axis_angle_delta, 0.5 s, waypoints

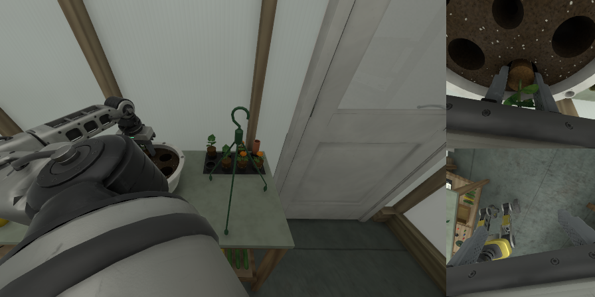R 348 -316 1317, 0 0 -100, 0 -100 0, 110. L 105 634 938, 11 13 -98, -76 65 0, 37. Base. Head 55 38. Camera 90 71 1326, 45 64 -62, 82 -57 0

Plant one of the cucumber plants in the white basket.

right position: 0.0 0.0 0.0
left position: 0.0 0.0 0.0; gripper: 5.6
